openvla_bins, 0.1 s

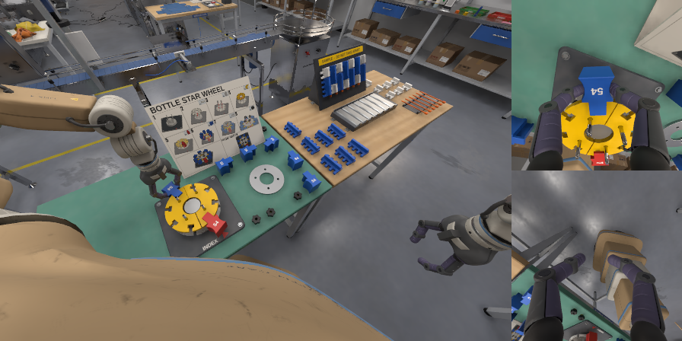R 416 201 432, 0 58 82, -15 81 -57, 34, tips 0 -25 146, 0 25 146. L -305 68 614, 0 58 81, 57 -67 48, 32, tips 0 25 145, 0 -24 146. Base. Head 17 54. Camera 621, 0 -58 -81

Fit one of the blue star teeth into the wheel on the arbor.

128 128 128 128 128 128 68 128 128 128 128 128 128 128 128 128 128 128 128 66 128 132 129 128 123 129 128 128 128 128 128
